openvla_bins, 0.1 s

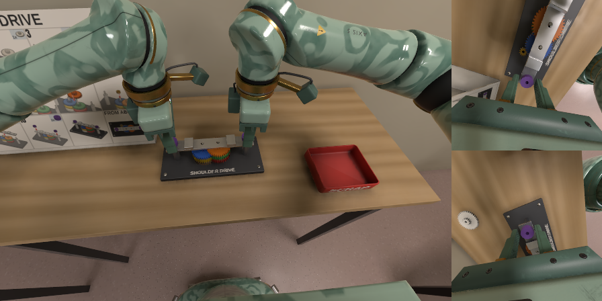R 49 -35 411, 0 57 82, -6 82 -57, 33. L -121 -22 401, 0 57 82, 23 80 -56, 33. Base. Camera 402, 0 -57 -82

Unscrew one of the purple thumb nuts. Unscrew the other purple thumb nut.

128 128 128 128 124 123 35 128 129 128 128 125 122 35 128 128 128
